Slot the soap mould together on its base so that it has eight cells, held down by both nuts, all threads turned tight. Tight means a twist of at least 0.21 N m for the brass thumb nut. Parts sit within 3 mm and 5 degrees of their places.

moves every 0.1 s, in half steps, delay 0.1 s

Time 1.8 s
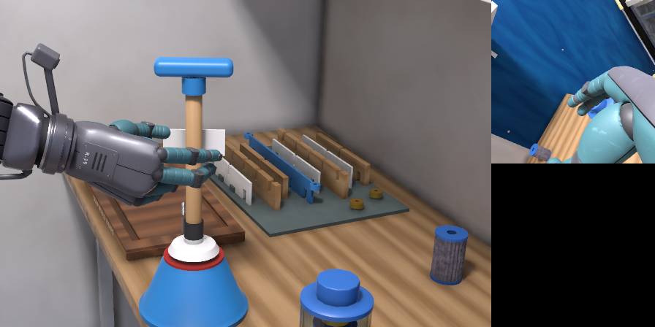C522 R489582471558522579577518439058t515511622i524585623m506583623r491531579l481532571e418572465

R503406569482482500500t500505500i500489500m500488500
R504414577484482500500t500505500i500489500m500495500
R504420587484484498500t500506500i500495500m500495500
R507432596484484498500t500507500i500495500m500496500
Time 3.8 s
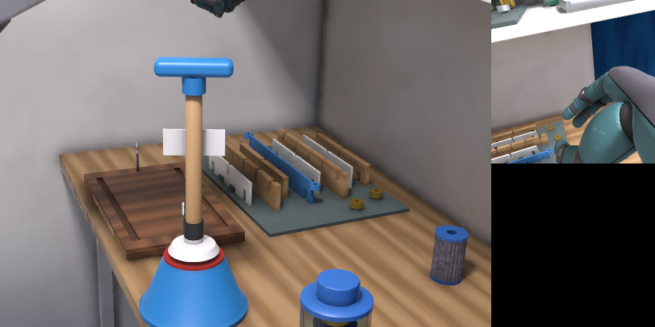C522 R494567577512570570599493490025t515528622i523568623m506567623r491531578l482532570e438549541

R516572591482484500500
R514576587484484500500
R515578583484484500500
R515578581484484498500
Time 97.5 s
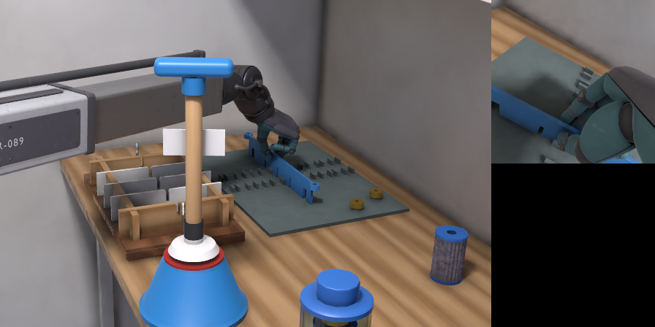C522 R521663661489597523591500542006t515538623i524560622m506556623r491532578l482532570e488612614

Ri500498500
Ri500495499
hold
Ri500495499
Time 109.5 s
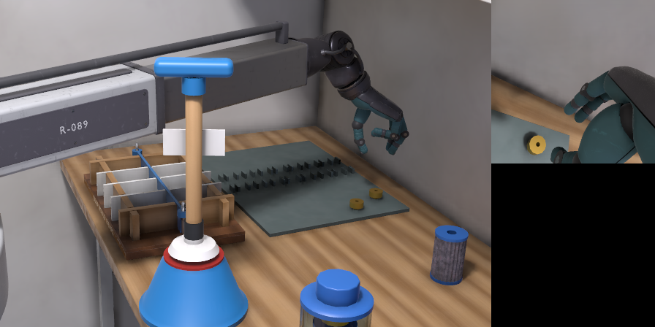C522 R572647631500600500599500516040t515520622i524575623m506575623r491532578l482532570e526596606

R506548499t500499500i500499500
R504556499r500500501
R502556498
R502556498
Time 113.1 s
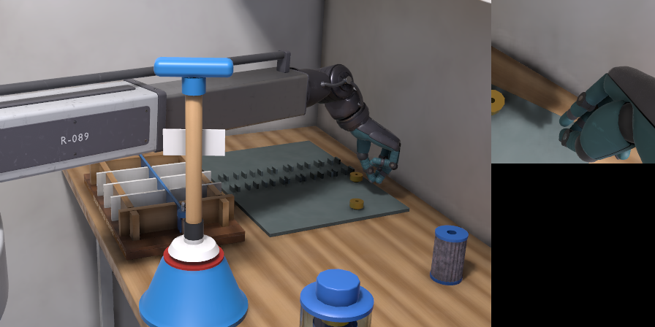C522 R571656631500600500596500528000t515543622i524557622m506552623r492531579l482532570e525603603

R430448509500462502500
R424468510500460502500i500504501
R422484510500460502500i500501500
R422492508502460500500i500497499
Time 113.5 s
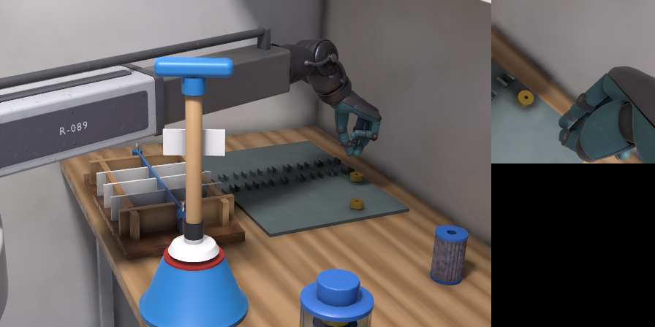C522 R556647633500600499584500554000t515543623i524556621m506552623r492531579l482532570e514596598

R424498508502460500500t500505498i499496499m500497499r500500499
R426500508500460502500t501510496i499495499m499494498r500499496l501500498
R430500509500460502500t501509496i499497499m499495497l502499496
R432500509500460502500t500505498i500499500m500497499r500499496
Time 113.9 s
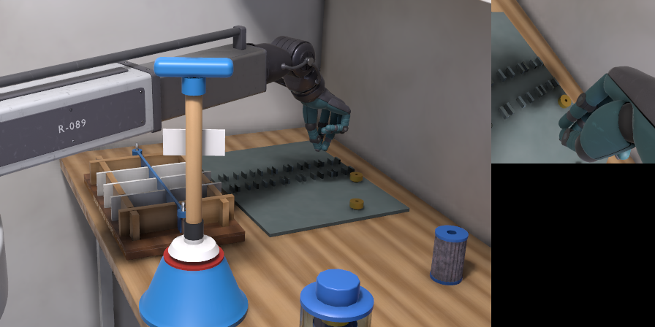C522 R540646636501600500566500575000t515544622i523553621m506551623r492531577l482532569e505596594

R432502509500460502500r500499496l501499496
R432502509500462502500m500497499r500499496
R432502509500460502500r500499496
R432502507500460502500r500500497l500501499
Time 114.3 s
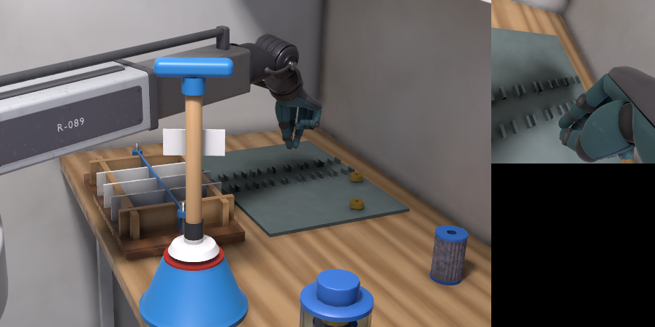C522 R525646638501600500542500591000t515544622i524553621m506552624r492530573l483531564e498596593

R434500507500460502500
R434500507502460502500l501501501
R434500507500460502500l501500501
R434502507500460502500
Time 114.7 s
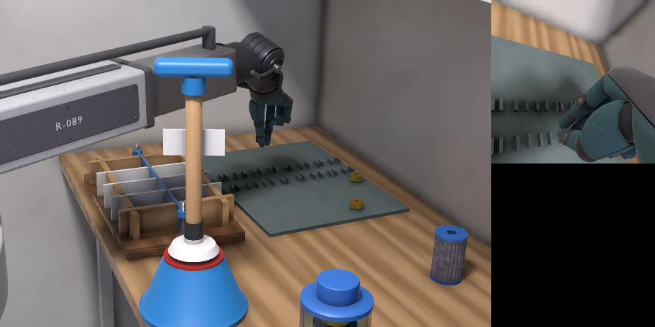C522 R511646640501600500514500599000t515544622i524553621m506552623r492530571l483531563e493596593

R434502509500462502500
R432502509500462502500
R430500509500460502500
R430500507500460502500
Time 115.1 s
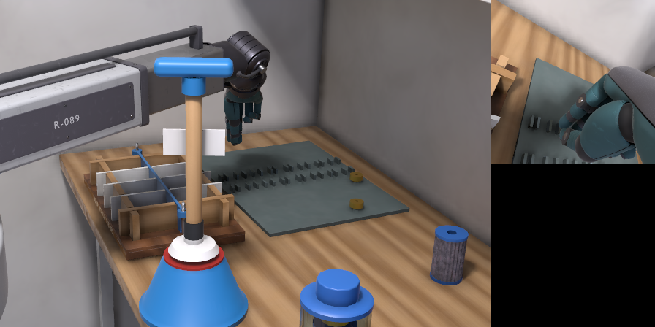C522 R497646642501600500486500599000t515544622i524553621m506552623r492530571l483531564e487596596

R430500509500460502500
R426500508500460502500
R424500510500460502500
R422500510500460502500
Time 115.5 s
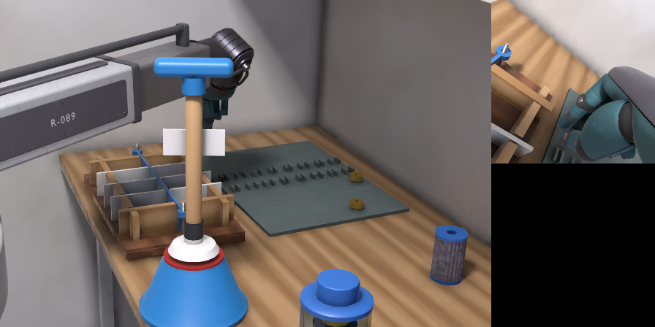C522 R481646644501600500459500591000t515544622i524553621m506552623r492530571l483531564e480596600

R418500511498460502500
R414500511498462502500
R414500511500464502500
R420502509500468502500
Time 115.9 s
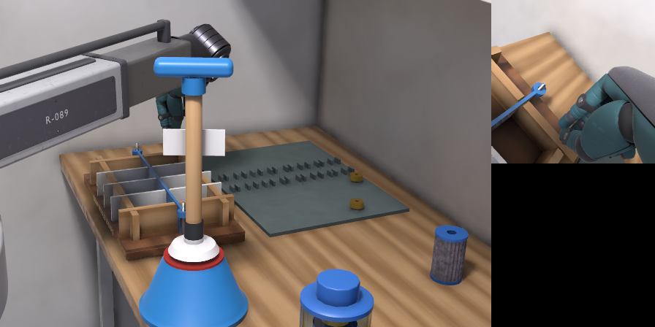C522 R463646646501600500435501576000t515544622i524553621m506552623r492530571l483531564e469596607

R432504509500474502500
R449506507500482502500
R469506504500490502500
R488502500500496500500
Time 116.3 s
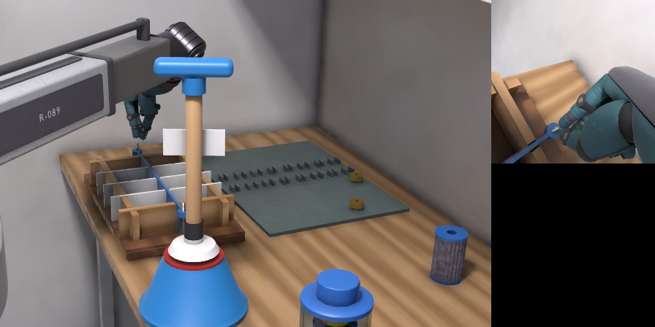C522 R450647648500600500423500564000t515544622i524553621m506552623r492530571l483531564e462597611

hold
hold
hold
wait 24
B500506500
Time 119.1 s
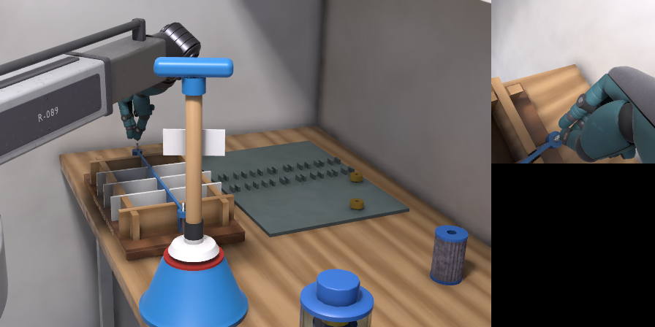C522 R449648648500600500422501563000t515544622i524553621m506552623r492530571l483531564e461597611

B500519500
B500532500
B500540500
B500538500
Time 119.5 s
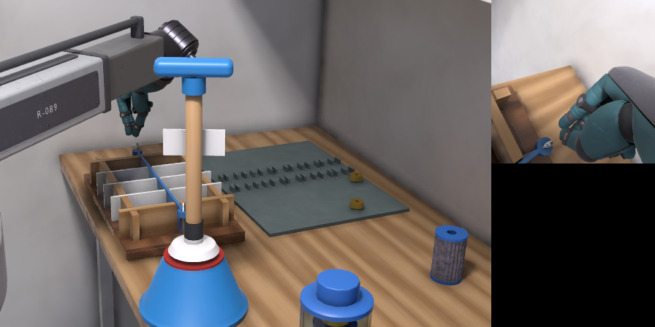C522 R447647654500600500422500563000t515544622i524553621m506552623r492530571l483531564e459597618

B500529500
B500514500
hold
hold
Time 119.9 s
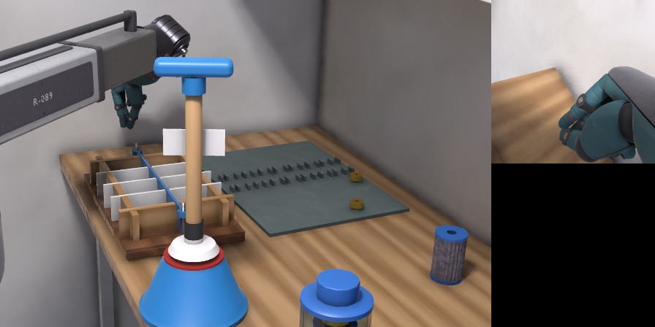C522 R443648667501600499422501563000t515544622i524553621m506552623r492530571l483531564e455597629

hold
hold
hold
hold
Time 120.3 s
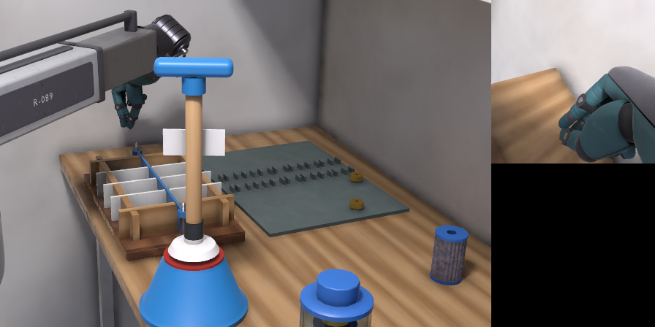C522 R443648666500600500422501563000t515544622i524553621m506552623r492530571l483531564e455597629

hold
hold
R521500497500504500500t500502499i500501500m500500499l500500501
R543500494500508500500t500492500i501509502m500509500r500500502l500500502
R572500492500514500500t500480500i502518502m500516500r499501503l500500505
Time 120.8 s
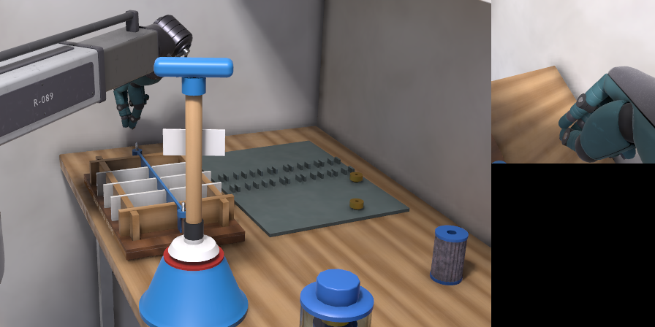C522 R445648666501600500423501564000t515544622i524554621m506552623r492530571l483531564e456597629

R592498488500520500500t500477500i500519501m500518499r499502504
R605498488500526500500i499513500m500516499r500501503l500500504
R609498486500530500500r500501503l500501502
R611500487500532500500m500505500r500500502l500501502
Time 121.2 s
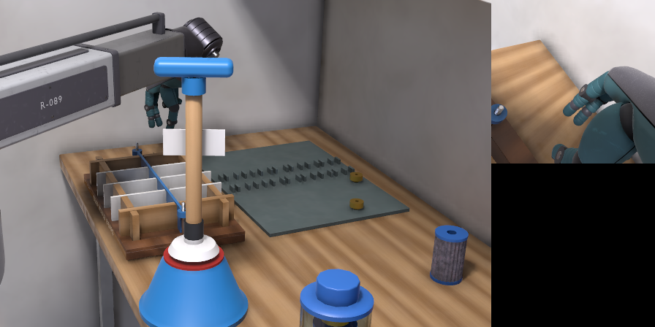C522 R464647664500600500434500575036t515522622i524573623m506572622r491531576l482531568e469597625

R613500485500534500500i500501500
R611500485500534498500l500501502
R611500487500536498500
R611498487500538498500
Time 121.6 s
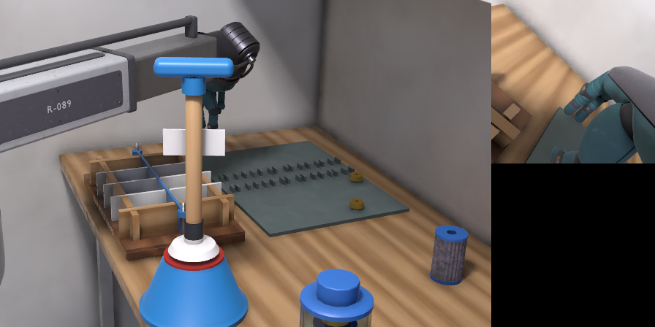C522 R487648661500600499454500589040t515520622i524575623m506575622r491531578l482532570e485597619

R611498487502538498500
R609498486502538498500
R607500486500538498500
R609500486500540500500
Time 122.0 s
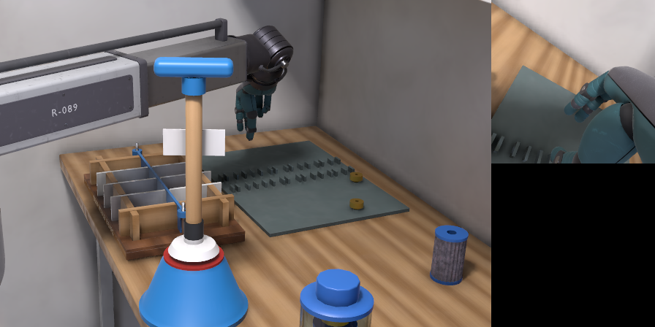C522 R510647658500600500480500598040t515520622i524575623m506575623r491531578l482532570e499597614

R609500486500538500500
R611498487500538498500
R611498487500536498500
R611500487500536498500
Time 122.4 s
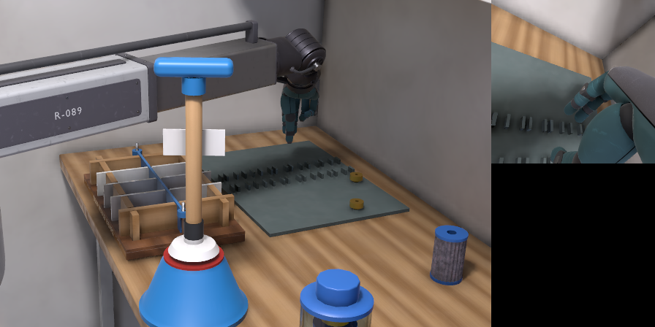C522 R532648655499600500507500600040t515520622i524575623m506575623r491531578l482532570e513597611

R611504489500534498500
R607514488500532498500
R600524489500528498500
R580540491500524498500
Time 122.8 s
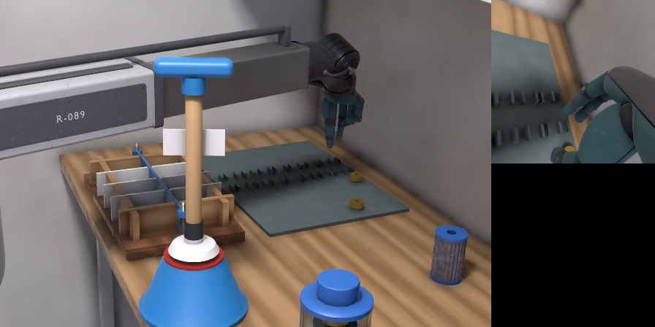C522 R557650652500600500533500594040t515520622i524575623m506575623r491531578l482532570e531599610

R555552493500520498500
R531552496500514498500
R514540498500508498500
R505524497500504500500
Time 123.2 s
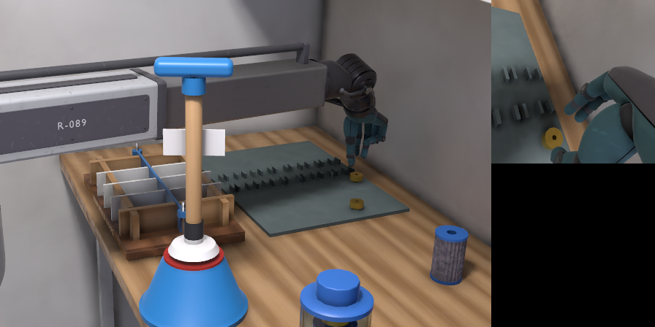C522 R565660652500600500543500590040t515520622i524575623m506575623r491531578l482532570e536608610

hold
hold
hold
hold
R503514505t500501500i500499500m500499500
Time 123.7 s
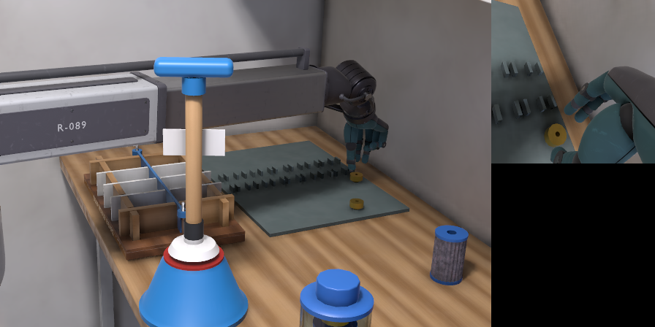C522 R565661651500600500543500590040t515520622i524575623m506575623r491531578l482532570e536609610

R505528507t500504500r500500499
R505538505t500509499i500497500m500496500r500499497l501500498
R502536500t500501500i500500501m500500501r500500499l501500500
R502522498t500498500i500501500l500500501
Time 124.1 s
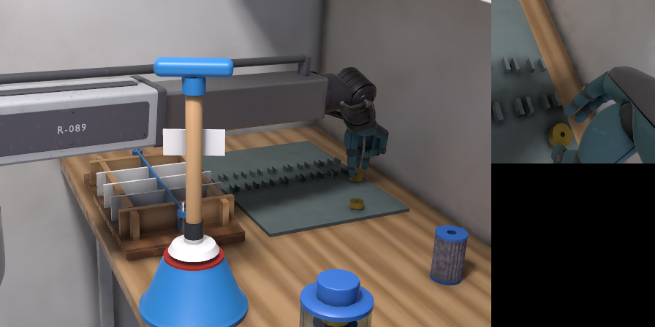C522 R566666653500600500543500590035t515523622i524574623m506574622r491531578l482532570e537613611

R500508498500500498500i500501500m500501500r500500501
hold
Rt500501501i500496500m500497500
Rt500504500i500495500m500495500
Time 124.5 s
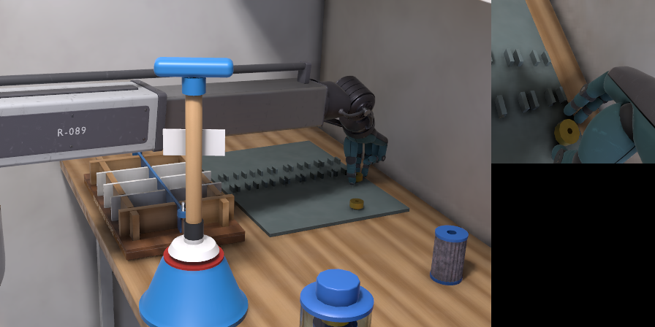C522 R566669652501600500543500590037t515522622i524574623m506574623r491531578l482532570e536616611

Rt500505500i500494500m500495500
Rt500505500i500494500m500494500
Rt500504500i500494500m500495500
Rt500504500i500494500m500495500
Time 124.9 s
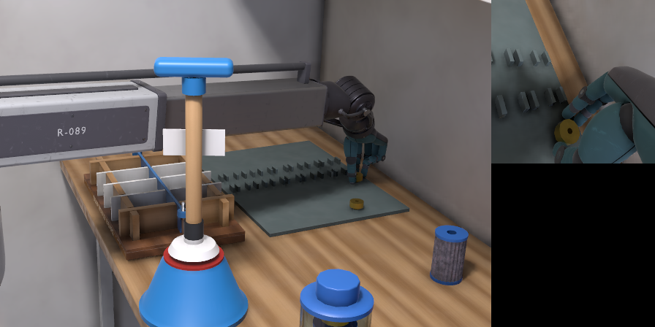C522 R566669652501600500543500590025t515527622i524567623m506567623r491531579l482532571e536616611

Rt500504500i500494499m500495500
Rt500501500i500498500m500499500
Rt500508497i499497499m500497498r500500498l501500499
Rt501514495i499495499m500495497r500499496l502499497
